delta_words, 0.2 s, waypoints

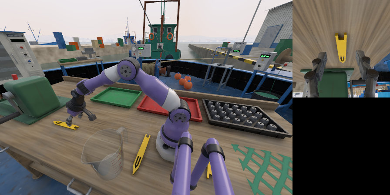R -379 363 394, -48 87 14, -27 0 -96, 52. Camera 432, 0 50 87, 100 0 0

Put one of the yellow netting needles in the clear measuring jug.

R left 8 down 25 away 2
